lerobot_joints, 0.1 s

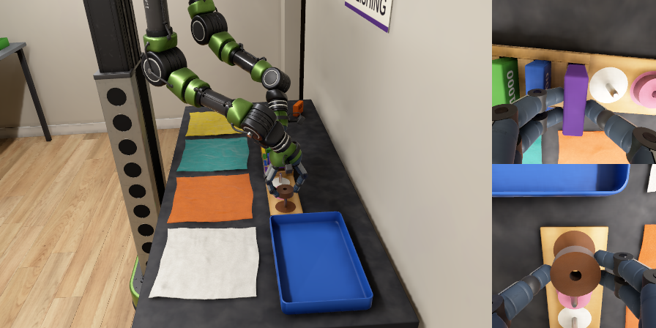R joints 37 -9 87 34 -52 123, 397 -402 74, 1 0 -100, -100 -9 -1, 41, tips 0 -29 145, 12 28 147, -12 30 147. L joints -49 19 56 35 -49 121, 398 -212 90, 0 0 -100, 0 -100 0, 17, tips 0 18 145, 12 -17 146, -12 -16 147. Torso joints 837. Base. Camera 274 -1376 737, 1 86 -50, 100 -4 -5
{"right_j1.pos": 37.4, "right_j2.pos": -8.9, "right_j3.pos": 87.4, "right_j4.pos": 33.9, "right_j5.pos": -51.6, "right_j6.pos": 122.5, "right_grip.pos": 33, "right_thumb_x.pos": 0.0, "right_thumb_y.pos": -29.4, "right_thumb_z.pos": 145.0, "right_index_x.pos": 11.5, "right_index_y.pos": 28.4, "right_index_z.pos": 146.6, "right_middle_x.pos": -11.5, "right_middle_y.pos": 29.8, "right_middle_z.pos": 146.5, "left_j1.pos": -48.7, "left_j2.pos": 19.3, "left_j3.pos": 55.9, "left_j4.pos": 34.6, "left_j5.pos": -48.7, "left_j6.pos": 121.4, "left_grip.pos": 13, "left_thumb_x.pos": 0.0, "left_thumb_y.pos": 17.8, "left_thumb_z.pos": 145.1, "left_index_x.pos": 11.5, "left_index_y.pos": -16.7, "left_index_z.pos": 146.3, "left_middle_x.pos": -11.5, "left_middle_y.pos": -15.9, "left_middle_z.pos": 146.9, "t1.pos": 837.1, "forward.pos": 0.0, "left.pos": 0.0, "turn_left.pos": 0.0}

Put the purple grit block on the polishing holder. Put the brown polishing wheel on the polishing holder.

{"right_j1.pos": 37.3, "right_j2.pos": -8.4, "right_j3.pos": 86.5, "right_j4.pos": 33.5, "right_j5.pos": -51.5, "right_j6.pos": 122.8, "right_grip.pos": 21, "right_thumb_x.pos": 0.0, "right_thumb_y.pos": -17.5, "right_thumb_z.pos": 142.6, "right_index_x.pos": 11.5, "right_index_y.pos": 18.7, "right_index_z.pos": 144.5, "right_middle_x.pos": -11.5, "right_middle_y.pos": 18.9, "right_middle_z.pos": 143.8, "left_j1.pos": -48.7, "left_j2.pos": 20.2, "left_j3.pos": 54.3, "left_j4.pos": 34.8, "left_j5.pos": -49.1, "left_j6.pos": 120.9, "left_grip.pos": 2, "left_thumb_x.pos": 0.0, "left_thumb_y.pos": 5.7, "left_thumb_z.pos": 140.6, "left_index_x.pos": 11.5, "left_index_y.pos": -8.1, "left_index_z.pos": 143.1, "left_middle_x.pos": -11.5, "left_middle_y.pos": -5.2, "left_middle_z.pos": 143.3, "t1.pos": 837.1, "forward.pos": 0.0, "left.pos": 0.0, "turn_left.pos": 0.0}
